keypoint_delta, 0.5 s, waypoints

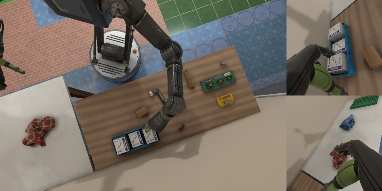R -548 648 113, 53 50 -69, -83 13 -54, 96, tips 15 -12 123, 21 106 124, 4 106 125, -13 107 122, -28 104 102. L 61 843 -77, 9 98 -15, 75 3 66, 96, tips 15 11 123, 24 -105 125, 6 -105 125, -10 -41 66, -21 -39 60. Base. Camera 974, 0 100 7, 100 0 0

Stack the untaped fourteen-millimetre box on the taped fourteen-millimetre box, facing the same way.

R500500500 L579531596523474372471473472t500499501i500500500m500499500r500500499l500500500
